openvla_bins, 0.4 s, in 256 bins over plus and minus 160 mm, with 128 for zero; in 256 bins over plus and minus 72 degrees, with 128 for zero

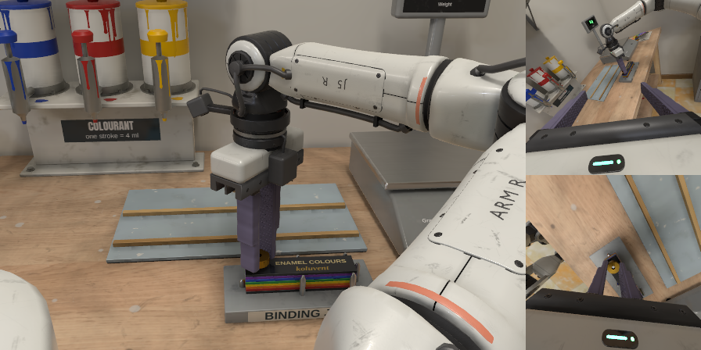R -6 106 653, -1 90 44, 59 -35 72, 26. L -324 14 368, 68 7 73, 55 61 -57, 128. Camera 458, 1 -90 -44

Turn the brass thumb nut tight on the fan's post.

128 128 128 127 204 165 40 128 128 128 128 128 128 255
